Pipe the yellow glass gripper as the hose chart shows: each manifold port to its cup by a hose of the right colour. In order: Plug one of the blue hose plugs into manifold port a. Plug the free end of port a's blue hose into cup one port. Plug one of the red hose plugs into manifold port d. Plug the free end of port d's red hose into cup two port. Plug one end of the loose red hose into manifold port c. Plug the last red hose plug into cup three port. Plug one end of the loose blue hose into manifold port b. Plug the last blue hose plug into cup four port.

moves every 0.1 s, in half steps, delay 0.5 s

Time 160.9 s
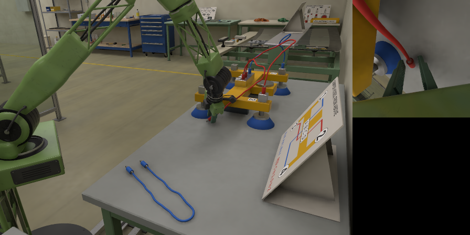C523 R535631537497590544527543414031e476477496

hold
hold
hold
hold
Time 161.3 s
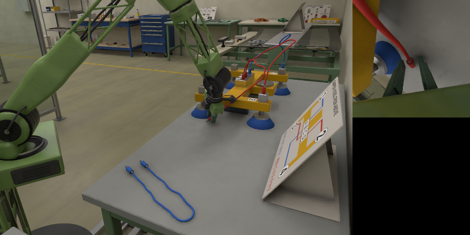C523 R535631537497590544527543414030e476477496

hold
hold
R500488500
R503474499
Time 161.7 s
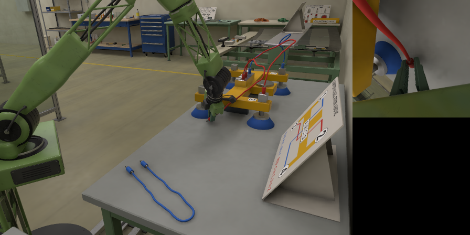C523 R535631537497590544527543414015e476477496

R503450499501500498500
R502430501499500497500
R499410502497502495500
R497400503497504491500
R495396503496504486500
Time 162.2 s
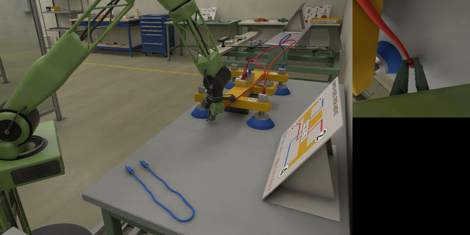C523 R535628537497590544527543414015e474475495

R494396504494504485500
R498404512493506483500
R505416525491508482500
R521434545489508482500
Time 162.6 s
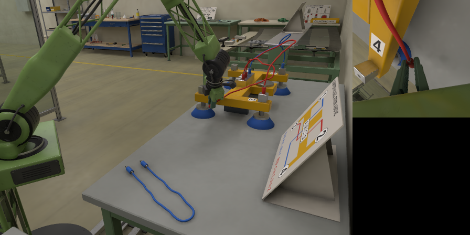C523 R535612537501590543527542413015e466467494

R536454564487508481500
R545472580487508483500
R549484590489508484500
R547494595493506483500
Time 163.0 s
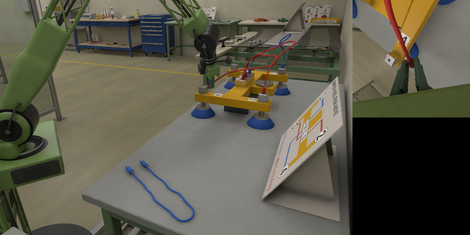C523 R535588540515591538528533410015e444451494

R544498597495504484500
R544500597497504484500
R541502600499504485500
R538500601501502485500
